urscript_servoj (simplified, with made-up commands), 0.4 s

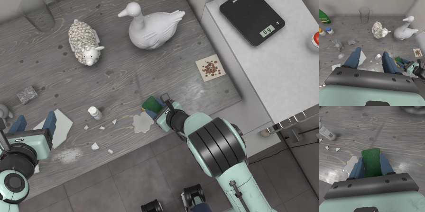R joints -34 55 -36 118 153 40 15, 438 -46 39, 62 33 -71, 47 -88 0, 44. L joints 0 -4 -6 116 8 15 143, 430 256 348, 72 -16 -68, -21 -98 0, 63. Torso joints 290. Camera 199 24 1018, 23 -9 -97, -34 -94 0
right: servoj([-0.5872, 0.9677, -0.6254, 2.0639, 2.6622, 0.7010, 0.2681])
right: rq_move(135)
left: servoj([0.0032, -0.0784, -0.1089, 2.0287, 0.1409, 0.2574, 2.5033])
left: rq_move(85)
set_torso([0.290])

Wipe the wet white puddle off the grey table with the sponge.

right: servoj([-0.6606, 1.0525, -0.6073, 2.0762, 2.8006, 0.7406, 0.2365])
right: rq_move(148)
left: servoj([0.0019, -0.0772, -0.1118, 2.0269, 0.1469, 0.2585, 2.4969])
